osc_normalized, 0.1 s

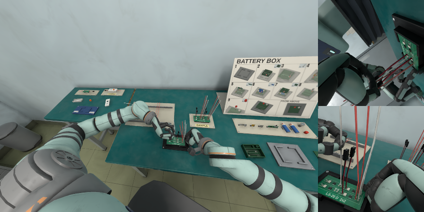R 404 75 25, -10 54 -84, 96 28 7, 0, tips 18 37 68, 14 42 105, 5 37 63. L 381 116 99, 45 -87 -21, 88 47 -2, 0, tips 15 -34 90, 16 -43 91, 6 -37 54. Base. Head 29 39. Camera 162 42 533, 55 37 -75, 47 -88 -9

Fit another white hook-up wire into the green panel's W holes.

[0.000, 0.000, 0.000, 0.000, 0.000, 0.000, 1.00, 0.000, 0.000, 0.000, 0.000, 0.000, 0.000, 0.000, 0.000, 0.000, 0.002, -0.005, -0.005, 0.000, 0.000, 0.000, 1.00, 0.000, 0.000, 0.000, 0.000, 0.000, 0.000, 0.000, 0.000, 0.000, 0.000, 0.000, 0.000, 0.000, 0.000]
